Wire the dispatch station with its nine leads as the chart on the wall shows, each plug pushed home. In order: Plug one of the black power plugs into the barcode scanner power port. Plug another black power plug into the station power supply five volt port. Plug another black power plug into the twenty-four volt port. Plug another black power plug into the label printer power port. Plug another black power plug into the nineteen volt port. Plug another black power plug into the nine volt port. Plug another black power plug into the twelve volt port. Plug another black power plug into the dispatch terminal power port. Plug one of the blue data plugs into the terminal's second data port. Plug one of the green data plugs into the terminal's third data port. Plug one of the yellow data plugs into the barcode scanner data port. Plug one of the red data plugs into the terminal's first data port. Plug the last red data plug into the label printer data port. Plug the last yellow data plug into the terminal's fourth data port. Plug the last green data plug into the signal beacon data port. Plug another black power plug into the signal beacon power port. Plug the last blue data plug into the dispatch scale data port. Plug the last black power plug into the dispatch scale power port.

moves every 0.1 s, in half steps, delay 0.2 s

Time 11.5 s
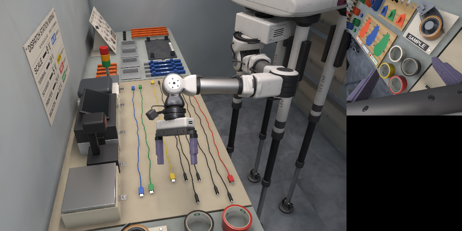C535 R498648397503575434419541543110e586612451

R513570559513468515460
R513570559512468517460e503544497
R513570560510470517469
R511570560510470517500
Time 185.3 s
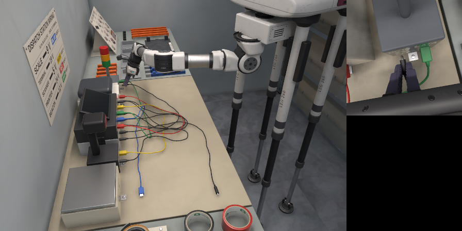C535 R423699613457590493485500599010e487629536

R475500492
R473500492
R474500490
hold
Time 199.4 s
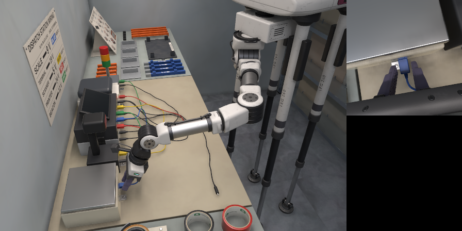C535 R450699423456590493485501599030e562635451

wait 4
R500500502
hold
hold
hold
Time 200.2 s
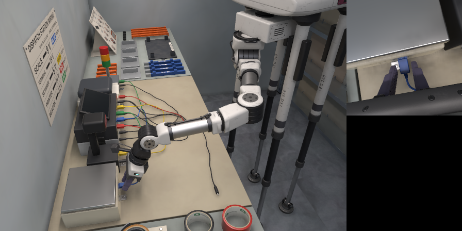C535 R449699423456590493485501599030e562635451

R514472501500496502500
R532446503500488502492
R553448500500478500500
R566470499500468500500
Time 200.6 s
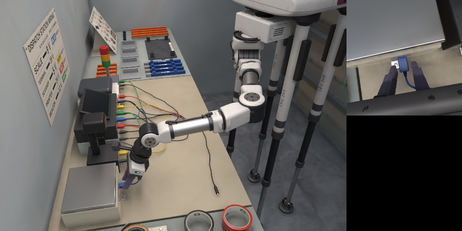C535 R451696424456589492483501598030e564634451

R573490496502462499500
R571496496502462499500
R570498498500462498500e551466502
R570500498500462500500e551464504
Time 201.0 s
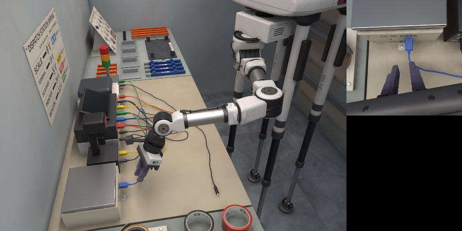C535 R463690423458589483464501593022e577629449

R570500498500462500500
R572502498502462500500
R570500498502462500500
R572500498500460498500
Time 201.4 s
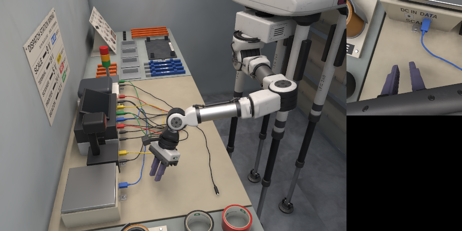C535 R479690423466589472437500578022e588623450

R572500498500460498500e539484509
R572500498500462500500e538484511
R572502498502462500500e540488512
R572504500502462499500
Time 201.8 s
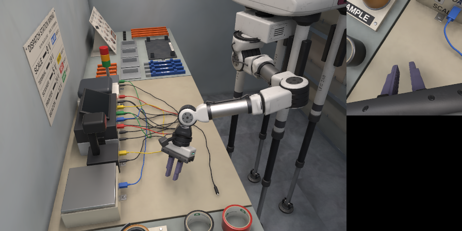C535 R495689422475590463418500557022e597621452

R572504500500462498500
R572508500500462500500
R572510498500462500500e538500513
R572512500500462500500e532496514
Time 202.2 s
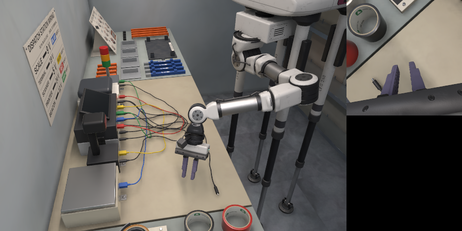C535 R510690422486590458405500532022e606619454

R572516500500462498500
R572520500502462499500
R567522501502464500500
R557522501500470500500
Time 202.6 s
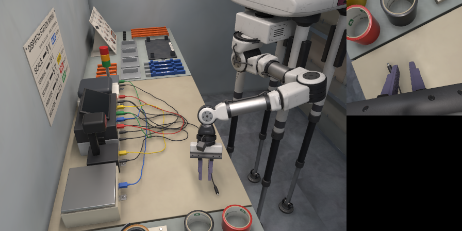C535 R525693422498590456400500505022e613620457

R534514502500482500500
R512506501
hold
hold
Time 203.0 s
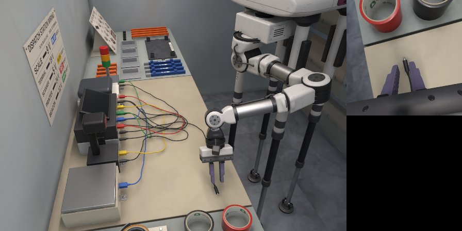C535 R534697423505590457401500487022e619622460

hold
R498522500500498500500e487504495
R496540499500494498500
R496544499
R499534498
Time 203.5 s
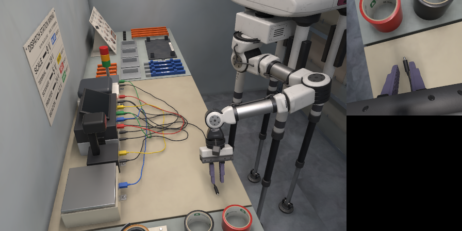C535 R534698423506590457401500487022e618623459

R500528500
R498524500
R500516500
R500506500
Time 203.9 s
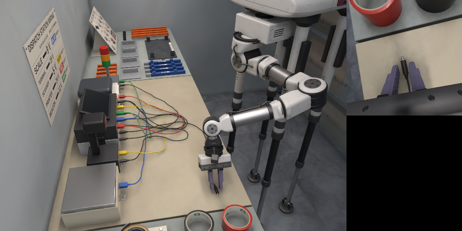C535 R534706422507590457401501485022e616627458

hold
R500504500500500500478
hold
hold
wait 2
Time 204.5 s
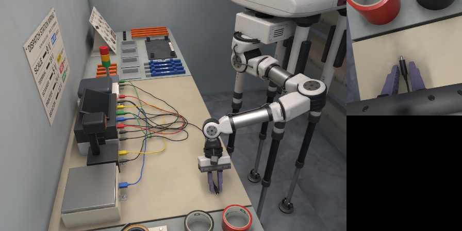C535 R534707422507590457401500485022e616628458

hold
hold
hold
R500470500
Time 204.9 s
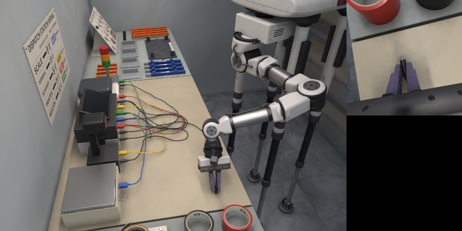C535 R533707422507590457401500485011e616628458

R496438499500504500500
R476420498500516500500e498454501
R455426500500528500500e488458497
R439442498500536500500e479468493
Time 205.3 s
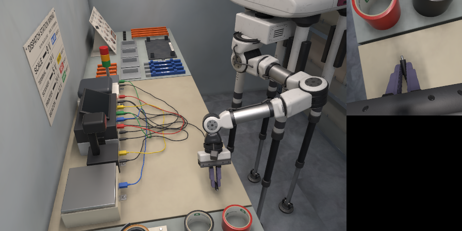C535 R533701422506590457401500486010e617625458

R434458499500538500500e471476491
R433470499498540500500
R430478500500540500500
R431484498500540500500
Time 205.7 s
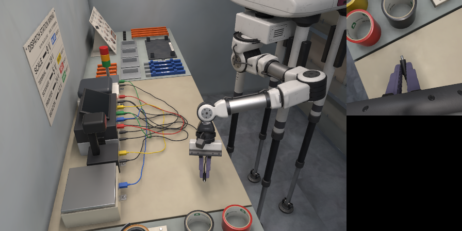C535 R522689422497590457400501509010e613618457

R432490501500540500500
R432492501500542502500e474502490
R434494501500542502500e469500491
R434498501500540502500
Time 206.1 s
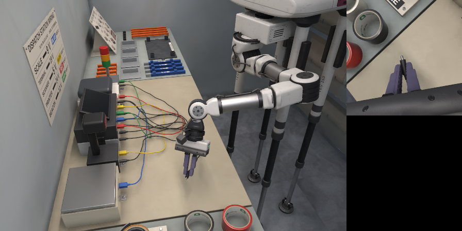C535 R508685422485590459407501537010e606618455

R432500503500540500500
R432500503498540500500
R434504503498540500500
R434506501500540502500e463514491
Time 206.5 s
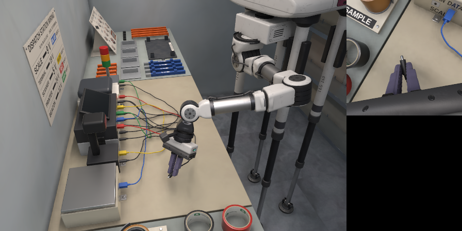C535 R492685422472590467425500566010e599619452

R434508501500540502500e457512492
R436512503500540500500
R436516503500542500500
R434518503500542500500
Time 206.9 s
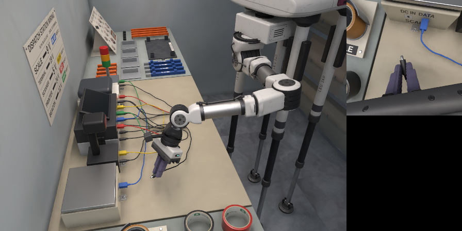C535 R478686423463590476446501584010e590622450

R436524503500540502500
R440526502498536501500
R450524503498532501500
R469514503500520500500
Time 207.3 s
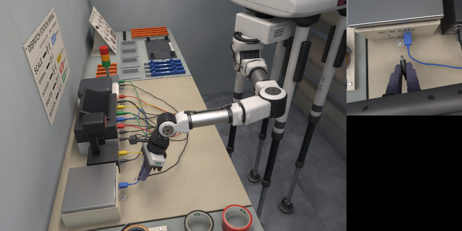C535 R465691424458590488473500596010e580629449

Re487502501
R500500500
hold
hold
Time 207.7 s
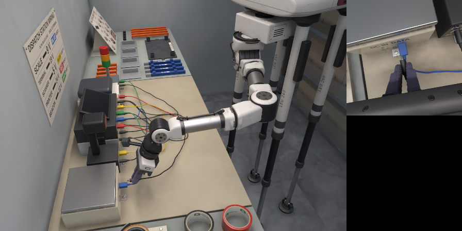C535 R459693424456590493485500599010e573633449

hold
hold
R501508480
R499516459
R495522450
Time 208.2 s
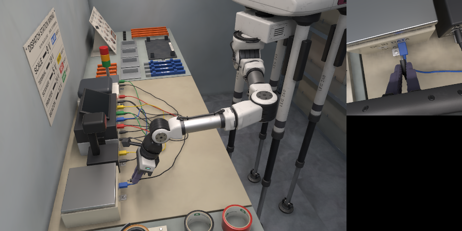C535 R459693424456590493485501599010e573633450

R490522455
R485518466
R479512477
R477508486
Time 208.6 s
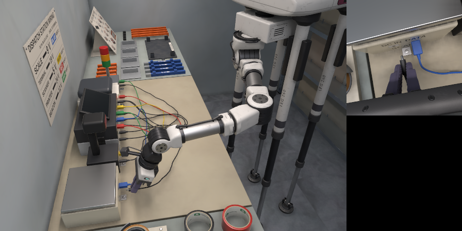C535 R458697415457590493485500599010e569636450

R475504494
R476500496
R478498497e476496505
R478500497e476494505
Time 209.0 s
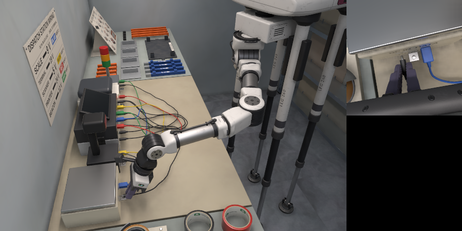C535 R454699412457590493485500599010e563638451

R474500498
hold
R484500498
hold
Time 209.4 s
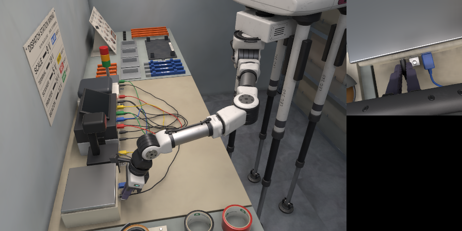C535 R451699411458590493485500599010e558637452

hold
R494498501
R502498500
R504498501
hold
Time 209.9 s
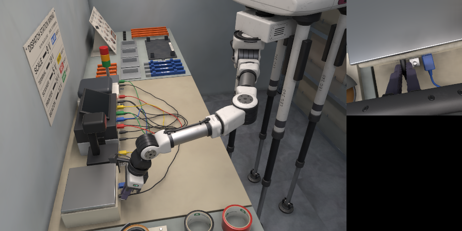C535 R451699411458590493485500599010e558637452

hold
R501498502500502500513
hold
hold
hold
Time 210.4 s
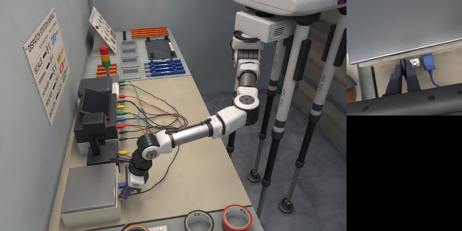C535 R451699411457590493485501599010e559638452

hold
hold
hold
hold
R510470500
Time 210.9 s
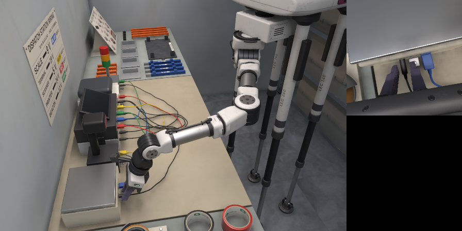C535 R451699412457590493485501599023e560637452

R522440503500500500527
R542422506e554458490
R559424510e568454489
R575430511e584456493
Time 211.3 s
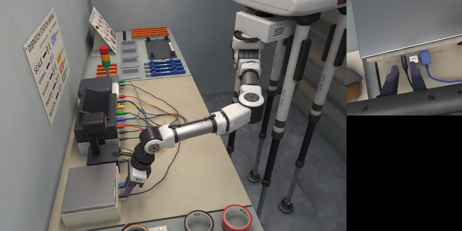C535 R454691412457590493485501599023e562635451

R583434513e591462499
R585434514502500500500
R585438514
R571448512
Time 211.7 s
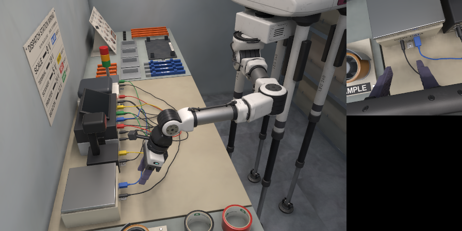C535 R470676414456590492485501599050e579626449

R553462510
R527480506
Re508490502
hold
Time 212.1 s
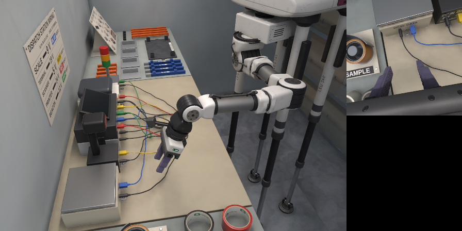C535 R482667417456590493485501599050e593622451

hold
hold
hold
hold
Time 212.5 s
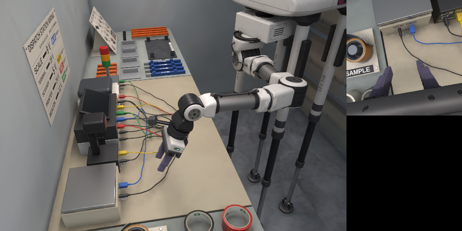C535 R483666417456590493485500599050e594620451

hold
hold
hold
hold
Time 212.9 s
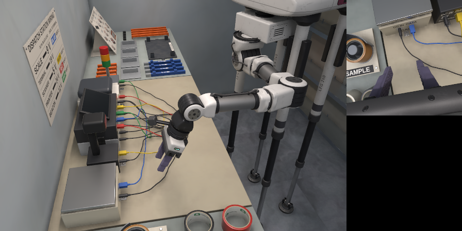C535 R483666417456590493485500599050e594620451

hold
hold
hold
hold
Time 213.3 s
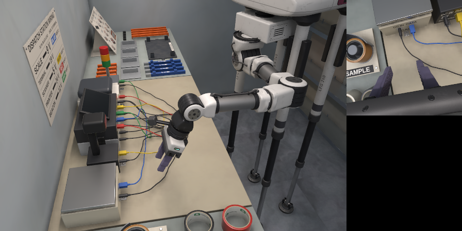C535 R483666417456590493485500599050e594620451

done
